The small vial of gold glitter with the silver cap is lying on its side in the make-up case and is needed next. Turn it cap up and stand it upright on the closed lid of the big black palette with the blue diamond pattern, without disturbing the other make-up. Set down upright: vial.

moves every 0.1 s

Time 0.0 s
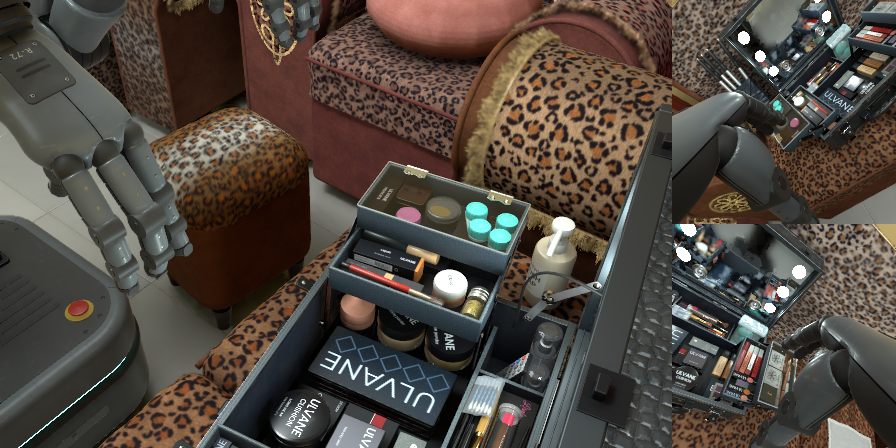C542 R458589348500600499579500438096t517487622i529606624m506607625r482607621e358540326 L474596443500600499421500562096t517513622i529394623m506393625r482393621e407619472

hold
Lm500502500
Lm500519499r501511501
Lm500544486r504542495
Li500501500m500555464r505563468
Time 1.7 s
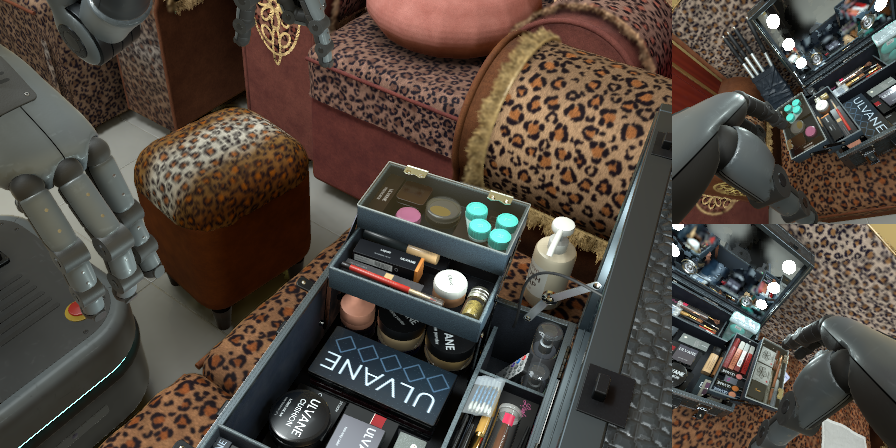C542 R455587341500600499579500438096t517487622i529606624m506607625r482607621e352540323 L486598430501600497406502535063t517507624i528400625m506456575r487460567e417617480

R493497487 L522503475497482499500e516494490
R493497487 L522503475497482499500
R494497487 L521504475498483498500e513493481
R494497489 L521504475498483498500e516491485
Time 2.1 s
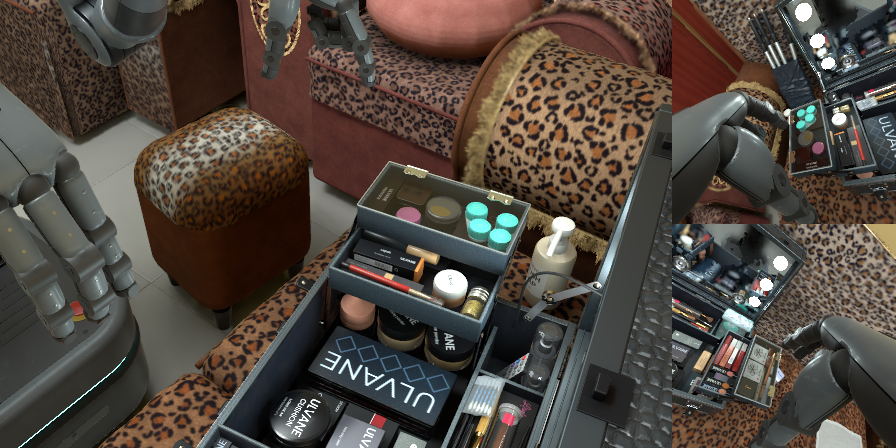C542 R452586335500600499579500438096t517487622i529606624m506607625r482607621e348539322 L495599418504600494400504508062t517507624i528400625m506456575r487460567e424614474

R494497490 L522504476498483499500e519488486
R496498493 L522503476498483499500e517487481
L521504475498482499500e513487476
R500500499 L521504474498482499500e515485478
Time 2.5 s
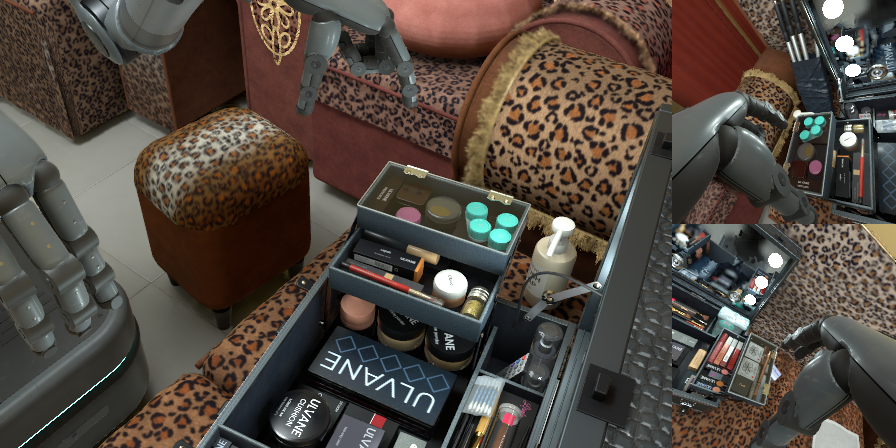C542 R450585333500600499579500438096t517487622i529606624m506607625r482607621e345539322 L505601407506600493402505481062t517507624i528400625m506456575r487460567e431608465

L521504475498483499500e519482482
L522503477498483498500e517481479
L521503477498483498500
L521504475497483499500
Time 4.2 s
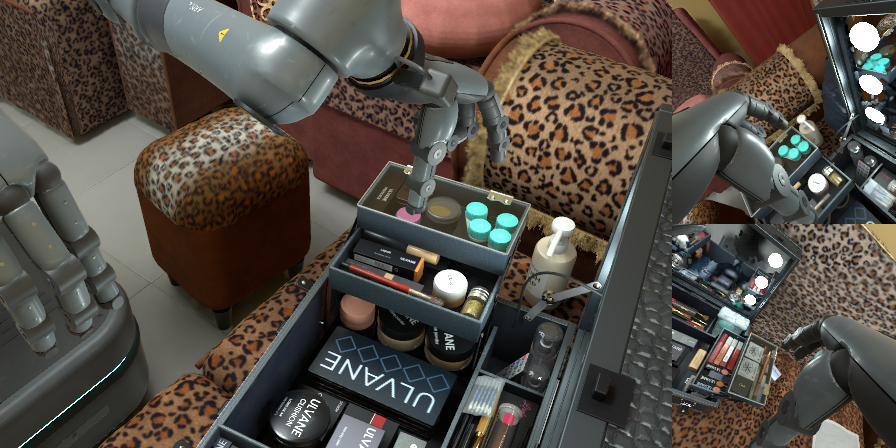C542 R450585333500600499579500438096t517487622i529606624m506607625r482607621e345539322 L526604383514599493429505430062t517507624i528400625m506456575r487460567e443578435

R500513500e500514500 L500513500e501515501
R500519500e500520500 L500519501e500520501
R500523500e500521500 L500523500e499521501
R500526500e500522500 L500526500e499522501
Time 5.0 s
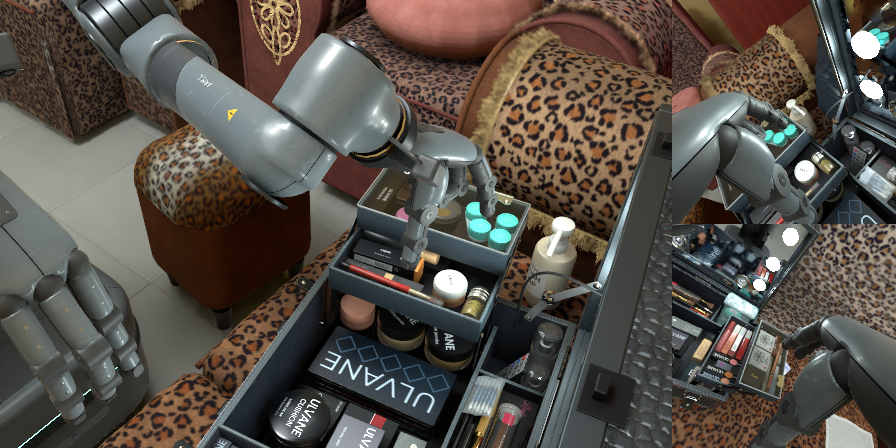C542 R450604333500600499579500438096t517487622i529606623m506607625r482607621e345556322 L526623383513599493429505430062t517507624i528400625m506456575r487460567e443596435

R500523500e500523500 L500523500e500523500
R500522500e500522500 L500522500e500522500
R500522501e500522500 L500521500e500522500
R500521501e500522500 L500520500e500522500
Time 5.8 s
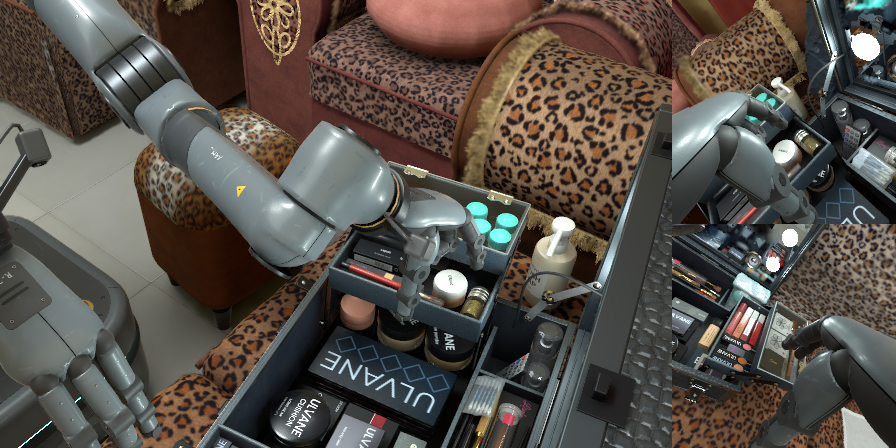C542 R450623333500600499579500438096t517487622i529606623m506607625r482607621e345576322 L526642383513599493429505430062t517507624i528400625m506456575r487460567e443615435

R500507500e500512500 L499507500e500512500
hold
L500500500
hold
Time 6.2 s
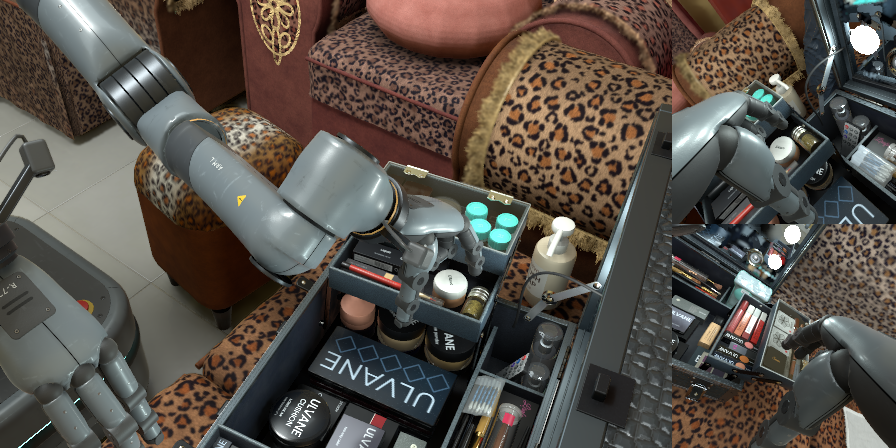C542 R450625333500600499579500438096t517487622i529606623m506607625r482607621e345579322 L526644383514599493429505430062t517507624i528400625m506456575r487460567e443618435

hold
hold
L500501500
L502503500
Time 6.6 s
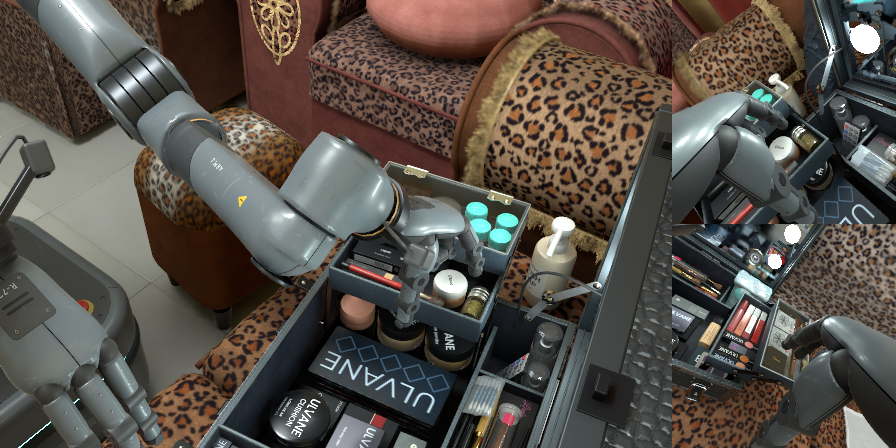C542 R450625333500600499579500438096t517487622i529606623m506607625r482607621e345579322 L526644383513599493429505430062t517507624i528400625m506456575r487460567e443618435

L503504499
L503504499
L498498500
hold
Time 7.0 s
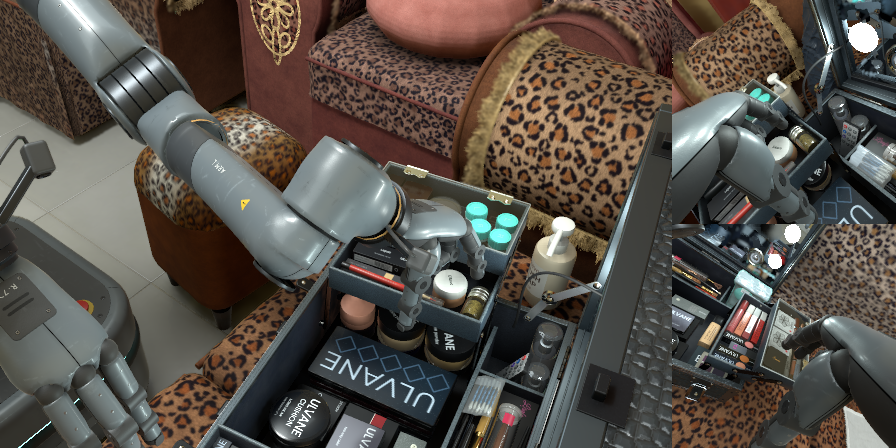C542 R450625333500600499579500438096t517487622i529606623m506607625r482607621e345579322 L526644382514599493429505430062t517507624i528400625m506456575r487460567e443618435

hold
hold
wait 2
L501501500
L501502500
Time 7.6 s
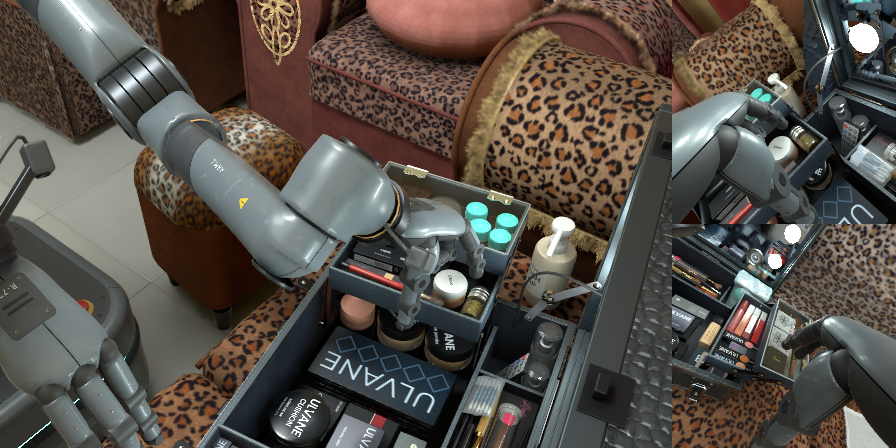C542 R450625333500600499579500438096t517487622i529606623m506607625r482607621e345579322 L526645382513599493429505430062t517507624i528400625m506456575r487460567e443618435

L501503500
L501504500
L502504500
L502504500
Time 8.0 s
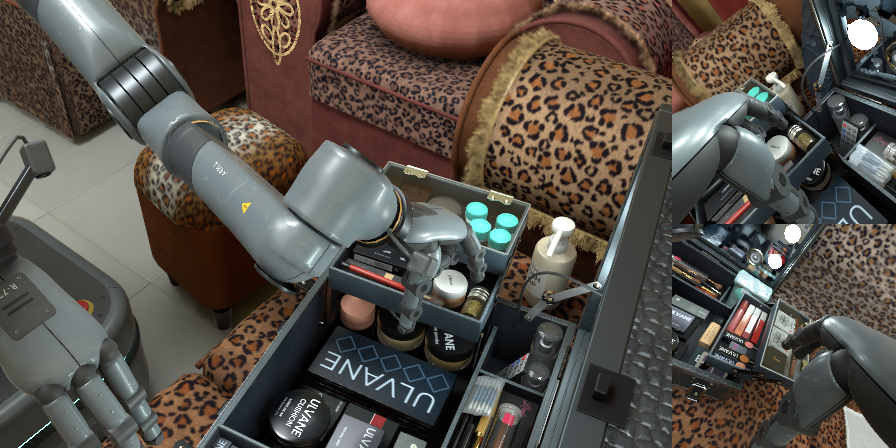C542 R450625333500600499579500438096t517487622i529606623m506607625r482607621e345579322 L527646382513599493429505430062t517507624i528400625m506456575r487460567e443618435

L501503499
L501503499
L502503500
L502504500
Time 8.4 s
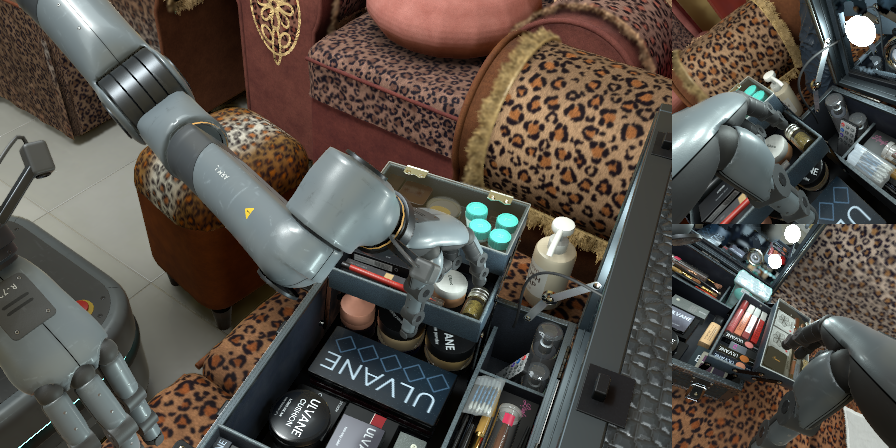C542 R450625333500600499579500438096t517487622i529606623m506607625r482607621e345579322 L527648382513599493429505430062t517507624i528400625m506456575r487460567e443617434

L501503500
L501503499
L501504499
L501504500
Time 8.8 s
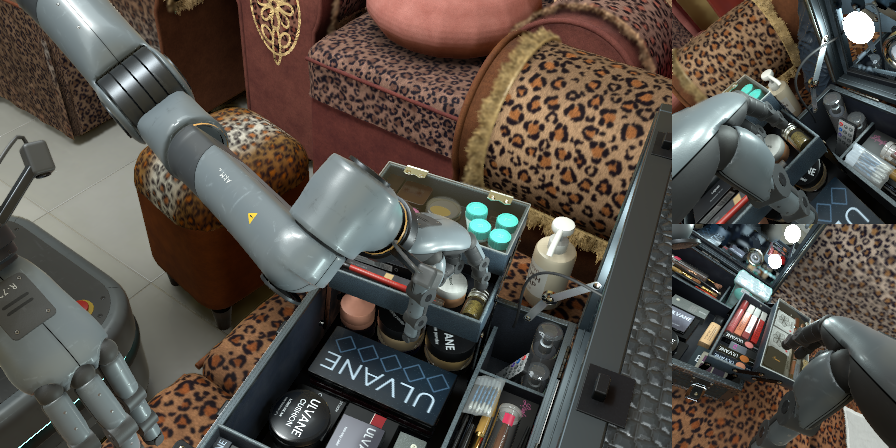C542 R450625333500600499579500438096t517487622i529606623m506607625r482607621e345579322 L528649382513599493429505430062t517507624i528400625m506456575r487460567e443617434

L502503500
L500500500i500501501
L499499500
hold
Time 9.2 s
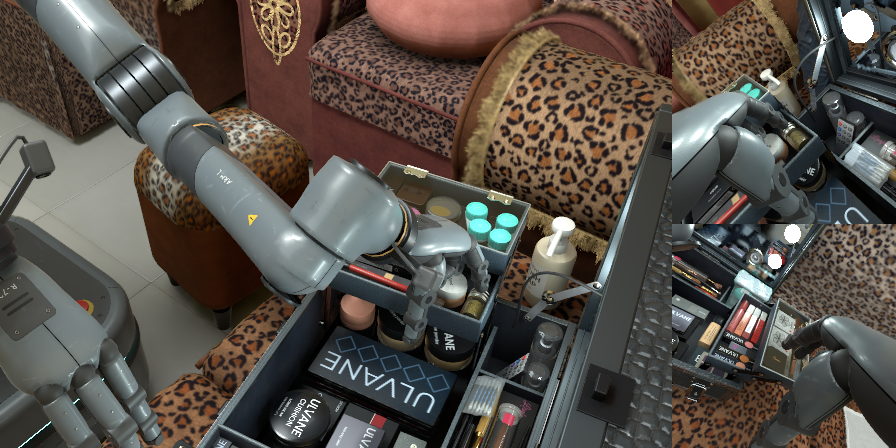C542 R450625333500600499579500438096t517487622i529606623m506607625r482607621e345579322 L528650382514599493429505430062t517507624i528400625m506456575r487460567e443617434

hold
hold
hold
hold
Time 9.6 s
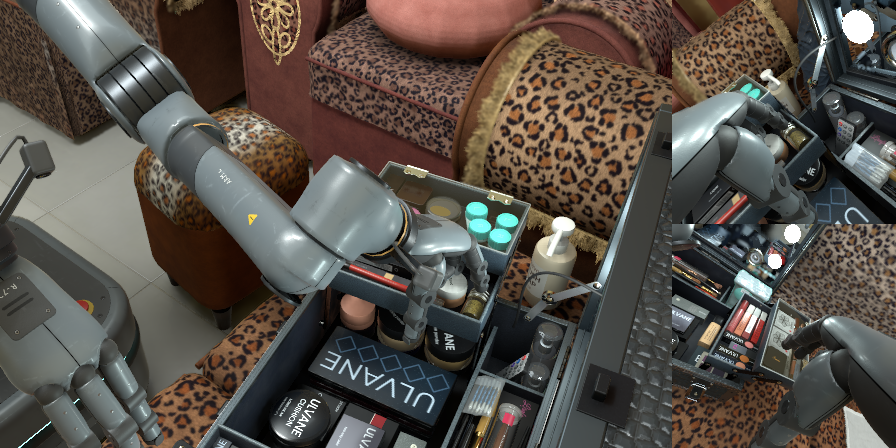C542 R450625333500600499579500438096t517487622i529606623m506607625r482607621e345579322 L528649382514599493429505430062t517507624i528400625m506456575r487460567e443617434

L500500499
L499501498
L498501497
L498501496
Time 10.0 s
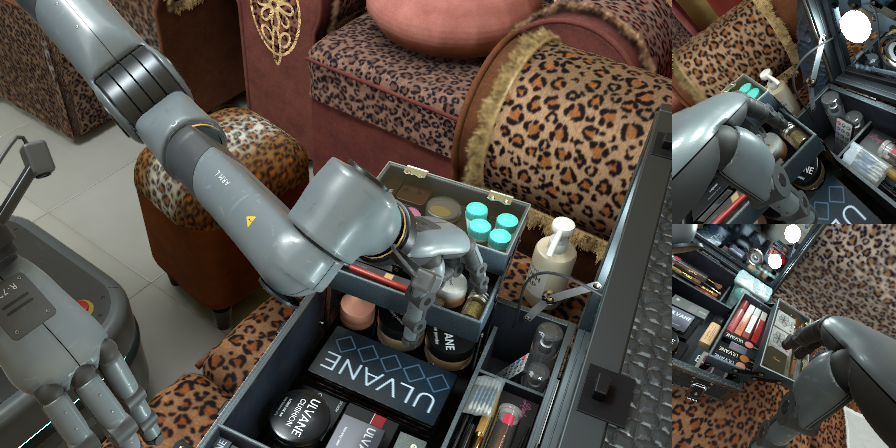C542 R450625333500600499579500438096t517487622i529606623m506607625r482607621e345579322 L528650381514599493429505430062t517507624i528400625m506456575r487460567e443616433

L498501496i500501500
L498500497i500501499
L499498499
L500497501
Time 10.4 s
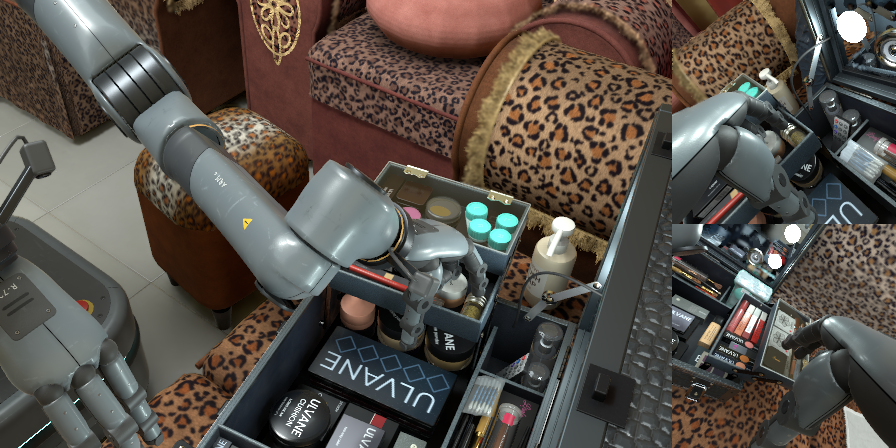C542 R450625333500600499579500438096t517487622i529606623m506607625r482607621e345579322 L527649380514599493429505430062t517507624i528401624m506456575r487460567e442616433

L503497505
L504499508i500499501
L504502509
L504504508
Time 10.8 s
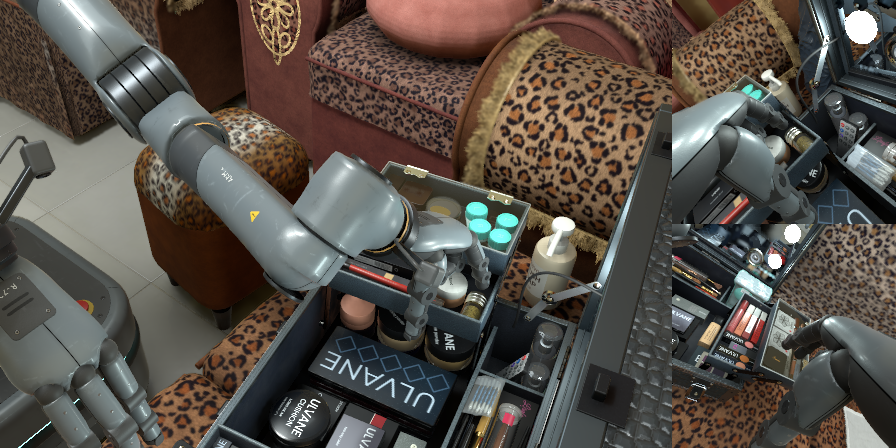C542 R450625333500600499579500438096t517487622i529606623m506607625r482607621e345579322 L529649383513599493429505430063t517507624i528400625m506456575r487460567e443617434

L502505504
L500507501
L499508499
L499506499
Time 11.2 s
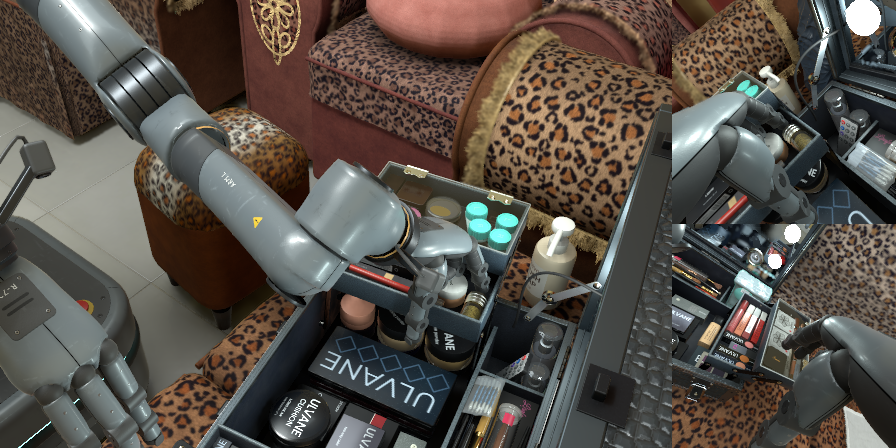C542 R450625333500600499579500438096t517487622i529606623m506607625r482607621e345579322 L529652383513599493429505430062t517507624i528400625m506456575r487460567e443618435

L499503498
hold
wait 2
L499499499
L499497499
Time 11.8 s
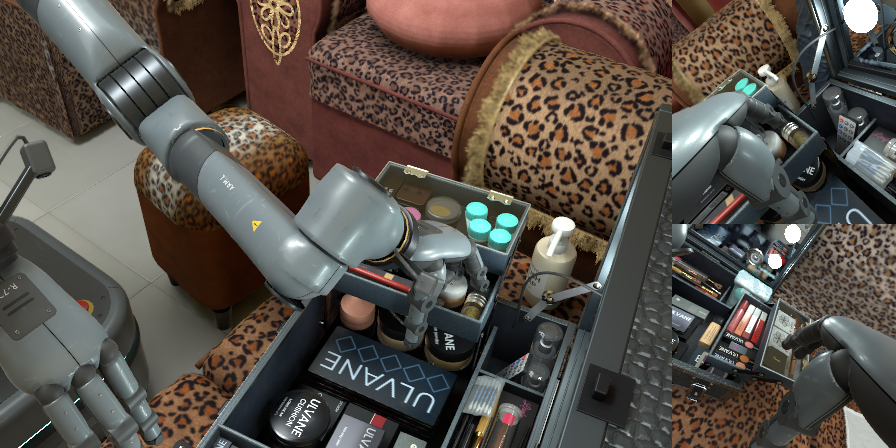C542 R450625333500600499579500438096t517487622i529606623m506607625r482607621e345579322 L529653383513599493429505430063t517507624i528400625m506456575r487460567e443618435

L500495499
L500494500i500502500
L500493500
L500493499i500502499
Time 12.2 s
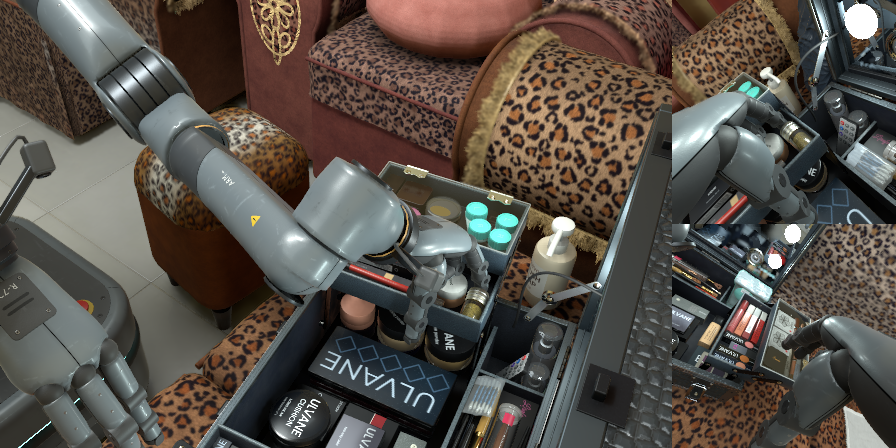C542 R450625333500600499579500438096t517487622i529606623m506607625r482607621e345579322 L529650383513599493429505430062t517507624i528400625m506456575r487460567e443618435

L499492498
L498492497
L498492496
L498493496i500501501
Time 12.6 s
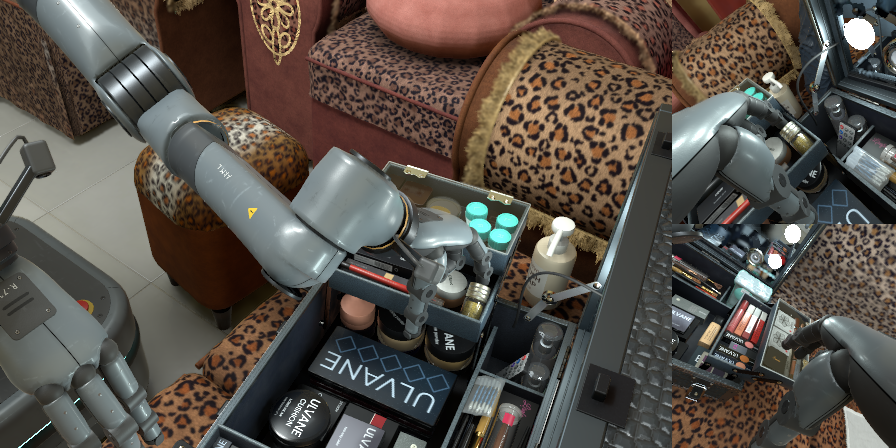C542 R450625333500600499579500438096t517487622i529606623m506607625r482607621e345579322 L528647382514599493429505430062t517507624i528400624m506456575r487460567e443616434

L497495496
L497495495i500502501
L497495493i500502501
L497496493i500502501
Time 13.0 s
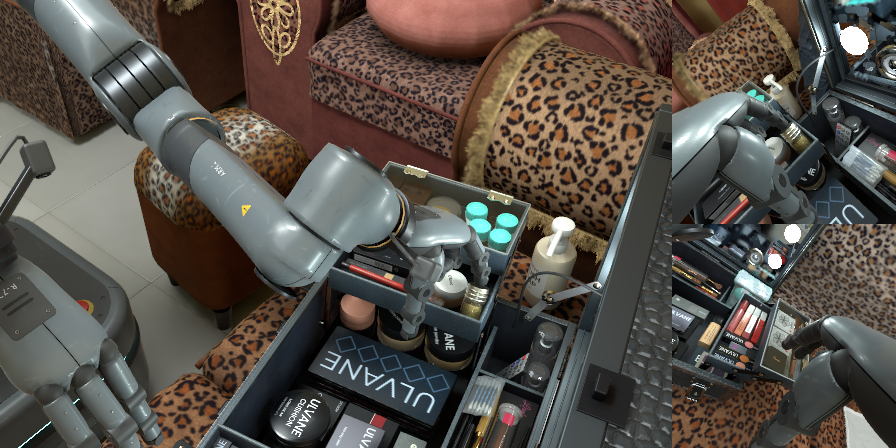C542 R450625333500600499579500438096t517487622i529606623m506607625r482607621e345579322 L527645379514599493429505430062t517507624i528400625m506456575r487460567e443614432

L497498494
L497499494
L497499494
L497499494
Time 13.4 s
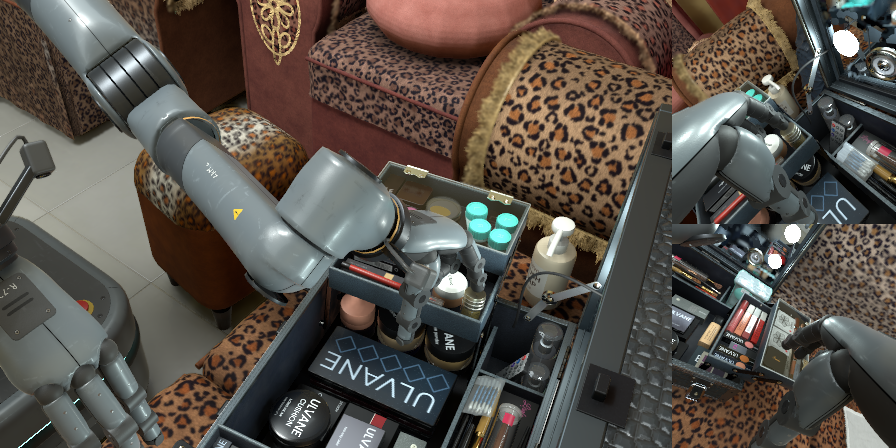C542 R450625333500600499579500438096t517487622i529606623m506607625r482607621e345579322 L525644377514599493429505430062t517507624i528401625m506456575r487460567e442612430

L497498495
L498496496
Li500499500
hold
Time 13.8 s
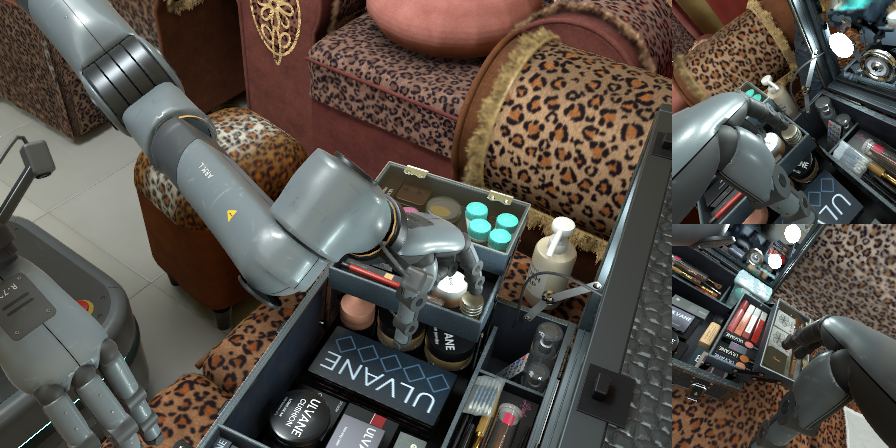C542 R450625333500600499579500438096t517487622i529606623m506607625r482607621e345579322 L525643375514599493429505430062t517507624i528401625m506456575r487460567e442611429

hold
L504500503499500500500t500495500i500505500
L508500506498500500500t500489500i499511500
L510500508498500501500t500489500
